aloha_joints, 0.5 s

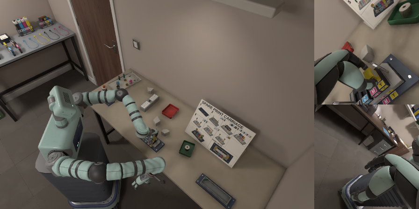R joints 119 50 -127 61 -98 140 -53, 522 -310 180, 0 1 -100, -95 -30 0, 63, tips 13 2 105, 18 77 106, 3 77 105. L joints 108 29 -102 77 -136 100 -92, 591 69 74, -2 1 -100, -70 -71 1, 12, tips 13 -21 104, 13 -53 105, 5 -37 53. Torso joints 225. Base. Camera 610 -723 1314, 1 67 -74, 100 -2 -1
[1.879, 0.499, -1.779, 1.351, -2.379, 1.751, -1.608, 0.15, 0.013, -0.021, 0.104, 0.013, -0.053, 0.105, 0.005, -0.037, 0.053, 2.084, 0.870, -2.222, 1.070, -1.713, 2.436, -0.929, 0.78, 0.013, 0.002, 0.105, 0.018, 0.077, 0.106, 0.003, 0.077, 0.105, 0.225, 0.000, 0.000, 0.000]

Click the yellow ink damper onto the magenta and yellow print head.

[1.868, 0.491, -1.782, 1.342, -2.383, 1.743, -1.601, 0.00, 0.014, -0.036, 0.100, 0.015, -0.040, 0.101, 0.005, -0.037, 0.054, 2.083, 0.869, -2.222, 1.068, -1.713, 2.437, -0.931, 0.78, 0.013, 0.001, 0.105, 0.018, 0.077, 0.105, 0.003, 0.077, 0.105, 0.225, 0.000, 0.000, -0.001]
